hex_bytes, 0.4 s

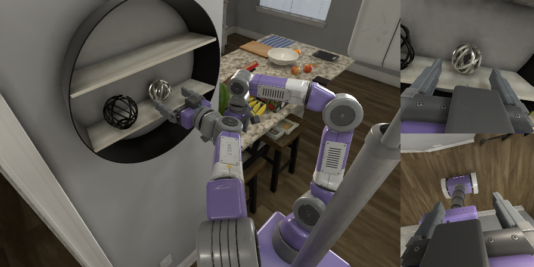R 124 631 691, 0 100 0, 72 0 69, 94. L -91 424 630, -70 0 72, 72 0 70, 94. Camera 2006, -1 67 74, 100 1 0

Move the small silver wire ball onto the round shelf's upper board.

8007FF8008008008000007FC7FC844800800800000
